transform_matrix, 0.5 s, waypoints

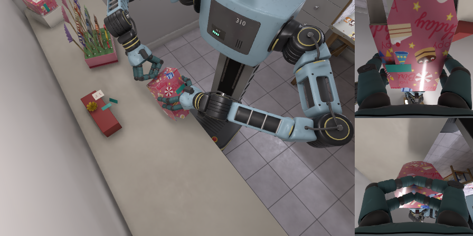R 408 -121 1074, 0 59 -80, -100 0 0, 0, tips 19 -6 109, 19 7 108, -19 7 108, -19 -6 108. L 395 -32 1053, 0 -87 -50, 100 0 0, 111, tips 19 61 130, 19 -67 130, -19 -66 131, -19 61 131. Base. Camera 683 261 1680, -31 -30 -90, -67 75 -2
right matrix: 0.004 -1.000 0.000 0.408 -0.805 -0.003 0.594 -0.121 -0.594 -0.003 -0.805 1.074; gripper: 0.000; thumb: 0.019 -0.006 0.109; index: 0.019 0.007 0.108; middle: -0.019 0.007 0.108; ring: -0.019 -0.006 0.108
left matrix: -0.001 1.000 -0.003 0.395 0.500 -0.002 -0.866 -0.032 -0.866 -0.003 -0.500 1.053; gripper: 0.111; thumb: 0.019 0.061 0.130; index: 0.019 -0.067 0.130; middle: -0.019 -0.066 0.131; ring: -0.019 0.061 0.131
base: 0.000 0.000 0.000

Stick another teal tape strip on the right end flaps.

right thumb: 0.019 -0.005 0.108; index: 0.019 0.005 0.107; middle: -0.019 0.006 0.107; ring: -0.019 -0.005 0.108
left matrix: -0.001 1.000 -0.003 0.395 0.499 -0.002 -0.867 -0.032 -0.867 -0.003 -0.499 1.054; gripper: 0.096; thumb: 0.019 0.036 0.134; index: 0.018 -0.032 0.136; middle: -0.020 -0.029 0.136; ring: -0.020 0.031 0.134
